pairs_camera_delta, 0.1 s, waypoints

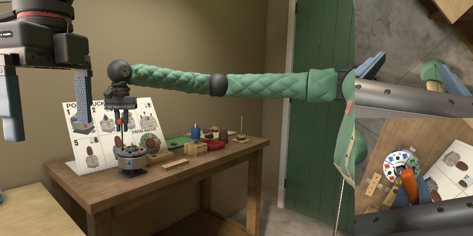R -207 38 897, 1 99 15, -100 0 2, 16. L -168 5 331, 1 99 16, 30 -15 94, 110. Base. Camera 350, -1 -99 -16

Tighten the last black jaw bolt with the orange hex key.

R: position x=+0 y=-14 z=-2 rotation rx=+0.0 ry=-6.4 rz=-1.0 grip=-10 | L: position x=+0 y=+0 z=+0 rotation rx=+0.0 ry=+0.0 rz=+0.1 | base forward=+0 left=+0 turn_left=+0.0
